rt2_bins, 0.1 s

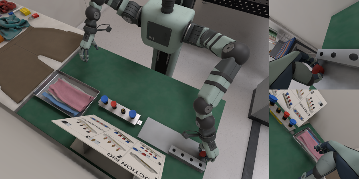R 430 -246 176, -1 0 -100, 100 1 -1, 81, tips 12 -11 103, 18 88 105, 4 90 105, -11 90 102. L 565 465 29, 0 0 -100, -52 -86 0, 19, tips 13 -23 104, 20 -54 105, 5 -55 105, -9 -36 47. Base. Camera 832 267 802, -45 -27 -85, -51 86 -1

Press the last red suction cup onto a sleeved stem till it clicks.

0 128 128 128 128 128 128 0 128 128 128 128 128 128 128 128 128 128 128 128 128 128 130 128 128 128 244 128 128 128 128 128 128 128 128 128 128 128 128 128 128 128
